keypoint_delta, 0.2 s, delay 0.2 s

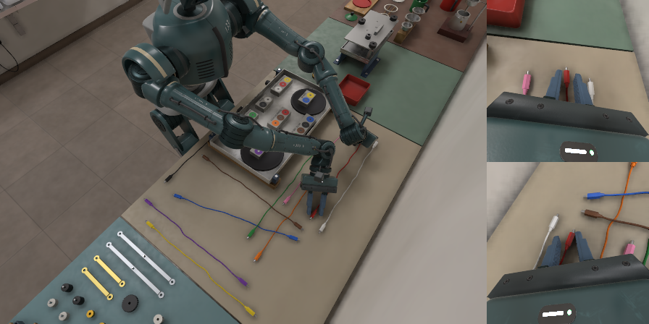R 235 908 356, -9 64 -76, -99 -1 10, 29. L 472 901 673, 57 65 50, 67 -2 -74, 23. Base. Camera 924, 0 86 52, 100 0 0

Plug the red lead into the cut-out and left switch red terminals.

R500505500501500500501501500 L499506500501499499502499499 B500500500
